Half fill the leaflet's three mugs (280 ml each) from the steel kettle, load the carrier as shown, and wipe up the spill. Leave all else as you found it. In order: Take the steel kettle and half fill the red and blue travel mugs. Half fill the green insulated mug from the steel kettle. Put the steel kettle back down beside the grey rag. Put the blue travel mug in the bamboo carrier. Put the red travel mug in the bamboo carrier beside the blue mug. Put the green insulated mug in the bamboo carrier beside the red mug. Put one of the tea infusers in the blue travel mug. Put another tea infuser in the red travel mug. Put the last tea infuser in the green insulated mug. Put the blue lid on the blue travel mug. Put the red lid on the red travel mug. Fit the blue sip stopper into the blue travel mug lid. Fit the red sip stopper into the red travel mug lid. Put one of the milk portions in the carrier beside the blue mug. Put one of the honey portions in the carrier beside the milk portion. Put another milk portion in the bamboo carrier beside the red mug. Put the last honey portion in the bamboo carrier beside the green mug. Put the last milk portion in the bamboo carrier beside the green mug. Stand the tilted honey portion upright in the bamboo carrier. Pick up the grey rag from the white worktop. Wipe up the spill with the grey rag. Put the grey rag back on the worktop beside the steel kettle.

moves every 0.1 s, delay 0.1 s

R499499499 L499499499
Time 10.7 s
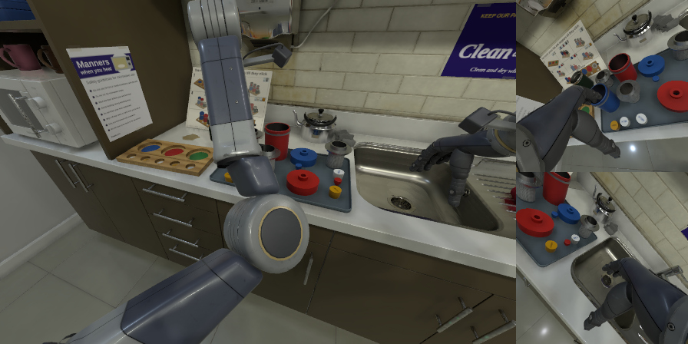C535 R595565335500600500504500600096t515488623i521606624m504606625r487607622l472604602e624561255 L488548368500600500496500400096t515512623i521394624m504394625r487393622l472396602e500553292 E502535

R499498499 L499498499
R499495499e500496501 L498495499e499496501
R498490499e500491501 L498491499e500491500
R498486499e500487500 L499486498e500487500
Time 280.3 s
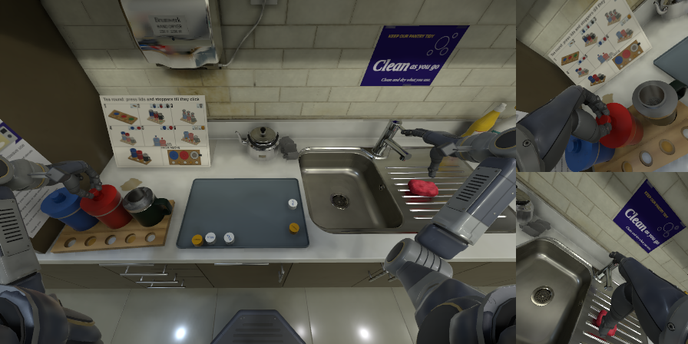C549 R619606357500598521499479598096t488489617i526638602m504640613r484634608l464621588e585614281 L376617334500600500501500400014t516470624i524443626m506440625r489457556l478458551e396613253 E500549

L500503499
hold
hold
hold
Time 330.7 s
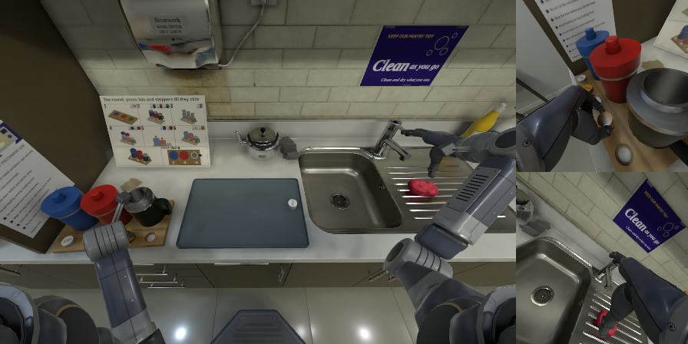C549 R619606358500598521499479598096t488489617i526638602m504640613r484634608l464621588e584614281 L392649314503594534600500490014t515474624i516435625m507455563r490458556l478458551e453633232 E500549

L500509499
L499509499
L499506499
hold
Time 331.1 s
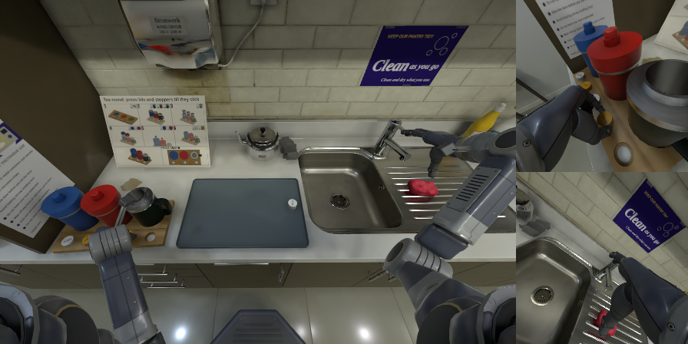C549 R619606358500598521499479598096t488489617i526638602m504640613r484634608l464621588e584614282 L392653315503594534600501490014t517474624i516435625m507455563r490458556l478458551e454632230 E500549

hold
L500502499t500494499i501506499
L500501499t499500500i500501500
Lt500502500i500499500
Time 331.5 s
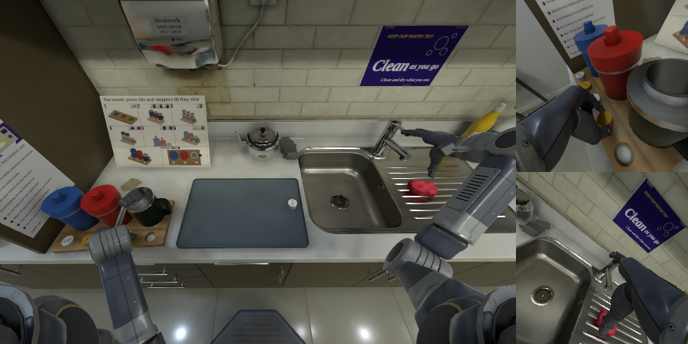C549 R619606358500598521499479598096t488489617i526638602m504640613r484634608l464621588e584614282 L392653315503594534600500490014t517474624i516434626m507455563r490458556l478458551e454632230 E500549

Lt500503500i500498500
Lt500504500i500497500
L500498499t499508500i500492500m500501503r500501502l500501501
L500486499t499508500i500490499m500501506r500503503l500502504
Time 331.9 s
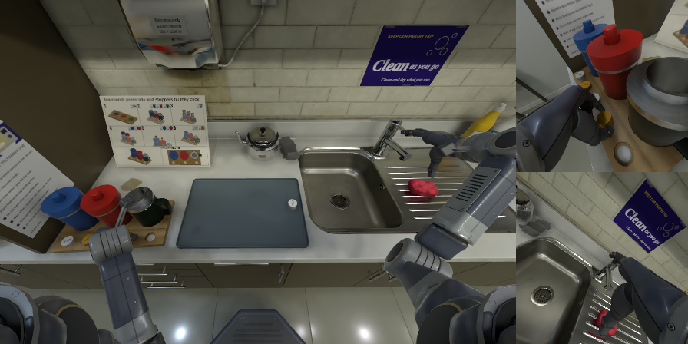C549 R619606358500598521499479598096t488489617i526638602m504640613r484634608l464621588e584614281 L392653314503594534600500490022t517479624i515429626m507455563r490458556l478458551e454632230 E500549

L500472499t499505500i500494499r500502506l500501503
L503459500500501500500i500498500m499500506r500501504l501501506
L508452502500502500500t499500500m499500506r500500503l501501504
L518454504500503500500r500500502l501501504
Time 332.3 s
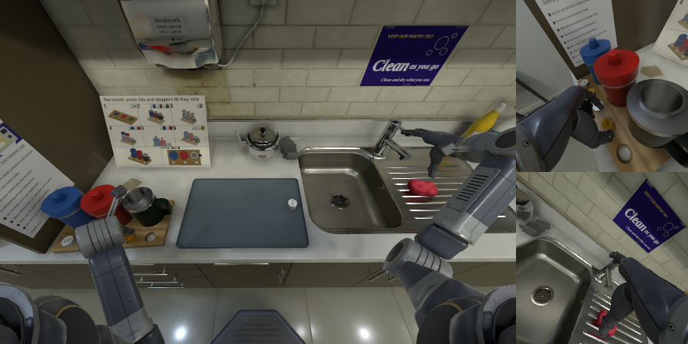C549 R619606358500598521499479598096t488489617i526638602m504640613r484634608l464621588e584614281 L394636315503594534599501489029t516484624i515423625m506456571r490460562l479460557e449634237 E500549

L528461506500505499500m500500503r500500502
L539473508499507499500r500500502
L547483510499508500500r500500502l500500501
L551492511500508500500r500500502
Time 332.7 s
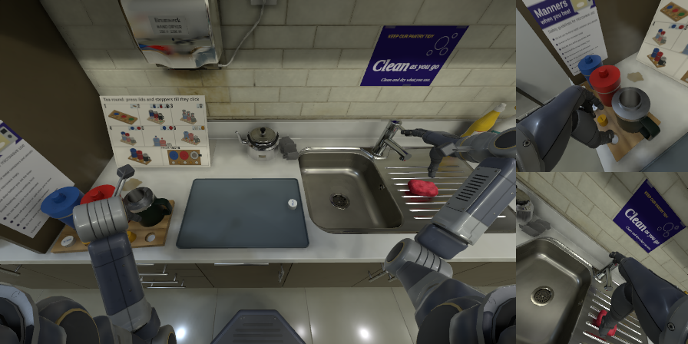C549 R619606357500598521499479598096t488489617i526638602m504640613r484634608l464621588e584614281 L410624319506594533598501480029t515484624i515423626m506456574r490460564l479461559e443634244 E500549

L552497512500509499500
L553499512500509499500
L553500512500509499500
L552501512500509499500e494498519
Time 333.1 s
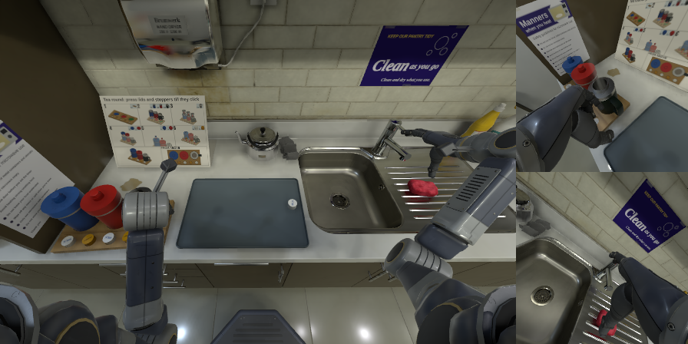C549 R619606357500598521499479598096t488489617i526638602m504640613r484634608l464621588e584614281 L433623324511594532595500468029t515484624i515423626m506456574r490460566l479461560e442634248 E500549

L552500513500509500500
L552500512500509500500
L553499512500509499500
L552499512500509499500e512494526
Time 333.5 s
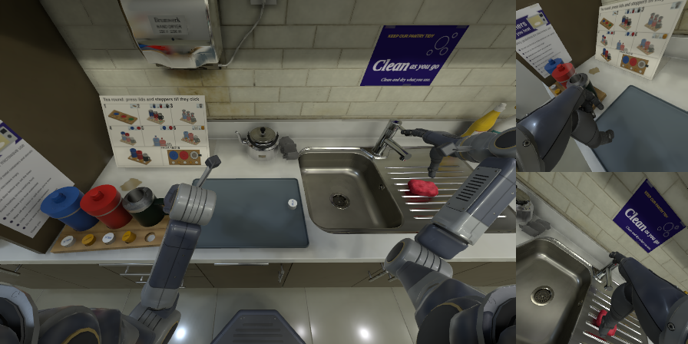C549 R619606357500598521499479598096t488489617i526638602m504640613r484634608l464621588e584614281 L454623329514594531590501457029t515484624i515423626m506456574r490460566l479461560e441632256 E500549

L552500512500509499500e520494521
L553500511500509499500e522493521
L552499511500509499500
L552499512500509499500
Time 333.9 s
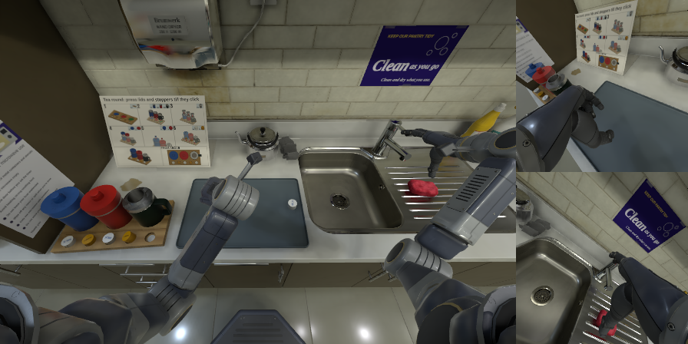C549 R619606357500598521499479598096t488489617i526638602m504640613r484634608l464621588e584614281 L481623336518594528583500444029t515484624i515423626m506456574r490460566l479461560e450629269 E500549

L551499512501509499500
L552499512501509499500
L552500512500509499500
L552502512500508500500
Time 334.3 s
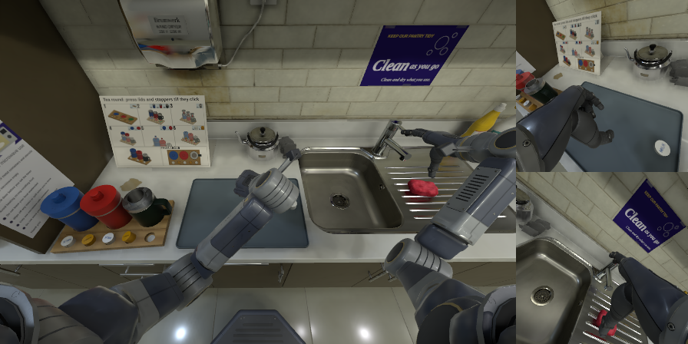C549 R619606357500598521499479598096t488489617i526638602m504640613r484634608l464621588e584614281 L504623341522594525575500434029t515484624i515423626m506456574r490460566l479461560e459623279 E500549

L550505511500508500500
L545512510500508499500
L537521509501507499500
L526531506501505499500
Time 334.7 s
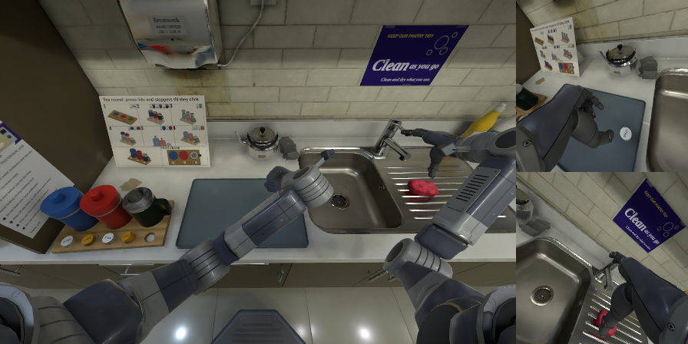C549 R619606357500598521499479598096t488489617i526638602m504640613r484634608l464621588e584614281 L524629346524594523567500426029t515484624i515423626m506456574r490460566l479461560e468618282 E500549

L516538504500503499500
L507537501500502499500
L501530500
L498517499
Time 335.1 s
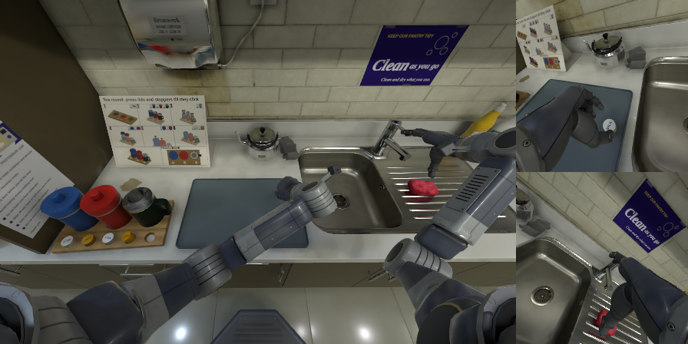C549 R619606357500598521499479598096t488489617i526638602m504640613r484634608l464621588e584614281 L530643347526594522565500424029t515484624i515423626m506456574r490460566l479461560e468619280 E500549

hold
hold
hold
L499509499
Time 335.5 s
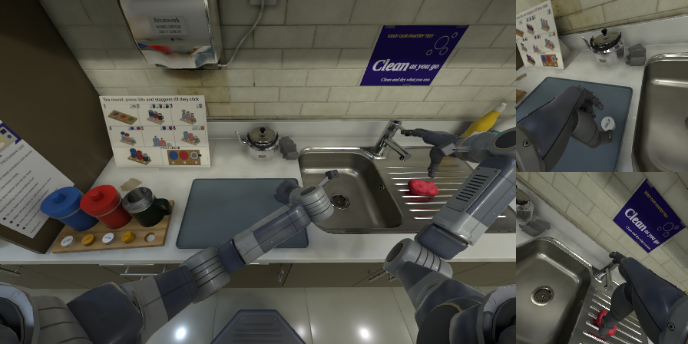C549 R619606357500598521499479598096t488489617i526638602m504640613r484634608l464621588e584614281 L529645347526594522565500424029t515484624i515423626m506456574r490460566l479461560e467621279 E500549

L499518499
L499520499
L499516499
L499510499
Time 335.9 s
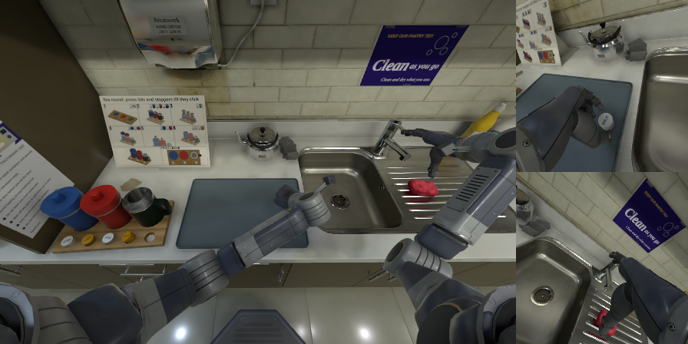C549 R619606357500598521499479598096t488489617i526638602m504640613r484634608l464621588e584614281 L529653347526594522565500424029t515484624i515423626m506456574r490460566l479461560e466622277 E500549

hold
hold
hold
hold
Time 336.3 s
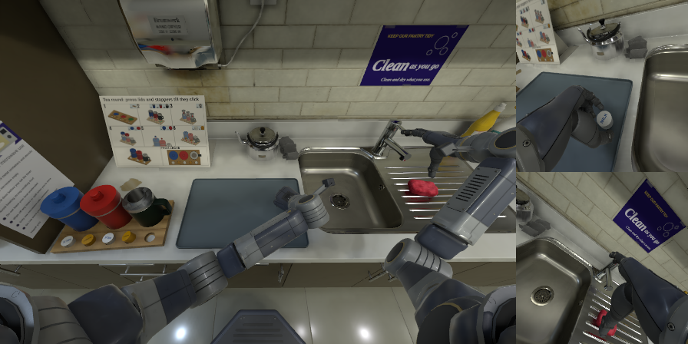C549 R619606357500598521499479598096t488489617i526638602m504640613r484634608l464621588e584614281 L529654347526594522565500424029t515484624i515423626m506456574r490460566l479461560e466622277 E500549

Lt500496500i500505500
Lt500495500
Lt500495500i500506500
Lt500496500i500506500
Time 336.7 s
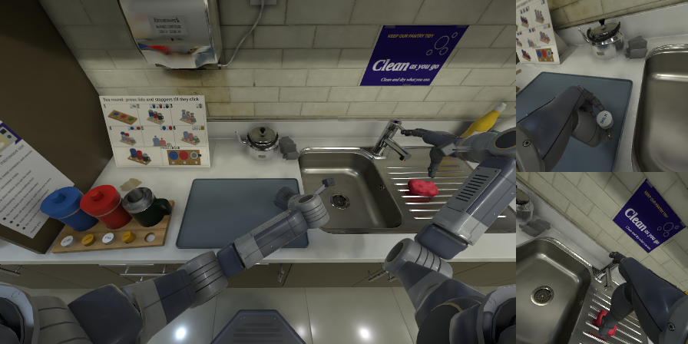C549 R619606357500598521499479598096t488489617i526638602m504640613r484634608l464621588e584614281 L529654347526594522565500424023t515480624i516427626m506456574r490460566l479461560e466622277 E500549

Lt500496500i500506500
Lt500496500i500506500
Lt500496500i500506500
Lt500498500i500504499
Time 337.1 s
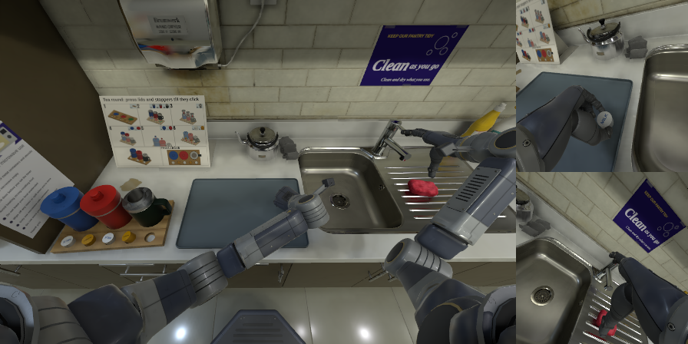C549 R619606357500598521499479598096t488489617i526638602m504640613r484634608l464621588e584614281 L529654347526594522565500424018t515477625i516432626m506456574r490460566l479461560e466622277 E500549

Lt500492498i500509497m500500498r500499498l500500498
Lt501486497i502513496m500500497r500500497l501500497
Lt501485496i502514496
Lt501484496i502514496m500500497r500500497l501499497
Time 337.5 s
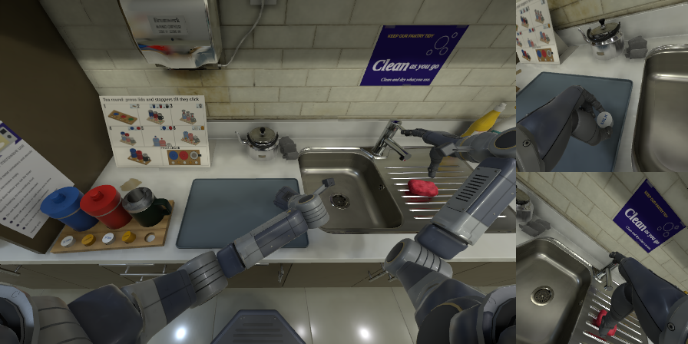C549 R619606357500598521499479598096t488489617i526638602m504640613r484634608l464621588e584614281 L529654347526594522565500424016t515477624i515434625m506456572r490460564l479461558e466622277 E500549

Lm500500497r500500497
Lm500500497l500500498
Lt501486497i502515496m500500497r500500497l500500498
L498497499
